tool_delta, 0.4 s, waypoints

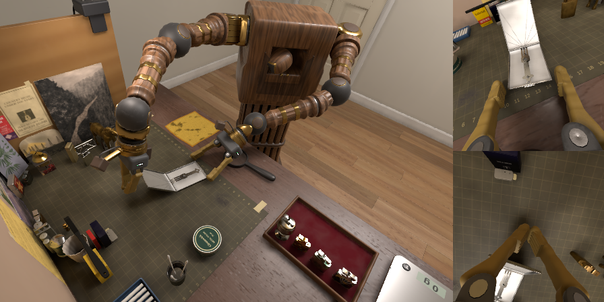R -202 538 383, -16 96 -21, -66 5 75, 0. L -17 576 503, -73 46 -50, -56 0 83, 84. Camera 593, 7 71 70, 100 -9 0

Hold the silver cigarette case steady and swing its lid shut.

R500500500 L497500501500500500490
